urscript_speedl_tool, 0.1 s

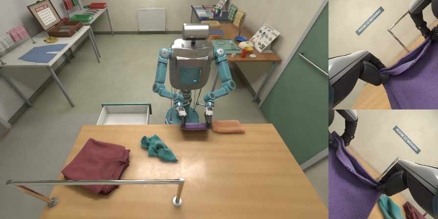R 135 858 666, 6 80 -60, 8 -60 -79, 1, tips 14 31 125, 19 47 124, 5 47 126. L 304 856 667, -7 79 -60, 8 61 79, 2, tips 16 -38 123, 21 -55 125, 4 -55 124. Base. Camera 1793, 0 72 70, 100 1 0

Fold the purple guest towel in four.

speedl(in_tool([-0.007, 0.064, 0.062, 0.06, 0.00, 0.01]), a=5) # right
rq_move(255) # right
set_thumb([0.000, 0.000, 0.000]) # right
set_index([0.000, 0.000, 0.000]) # right
set_middle([0.000, 0.000, 0.000]) # right
speedl(in_tool([-0.013, -0.061, 0.054, -0.06, 0.00, 0.00]), a=5) # left
rq_move(255) # left
set_thumb([0.000, 0.000, 0.000]) # left
set_index([0.000, 0.000, 0.000]) # left
set_middle([0.000, 0.000, 0.000]) # left
set_base([0.000, 0.000, 0.00])
